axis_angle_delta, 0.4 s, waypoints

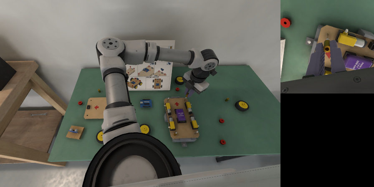R 584 -315 106, 0 0 -100, -90 -43 0, 12. Base. Head -7 54. Camera 242 -9 634, 58 -7 -81, -13 -99 0

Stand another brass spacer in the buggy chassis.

position: 0.0 0.0 -1.2; rotation: 0.05 -0.75 -0.66 0.6; gripper: 0.0
base: 0.0 0.0 -0.1
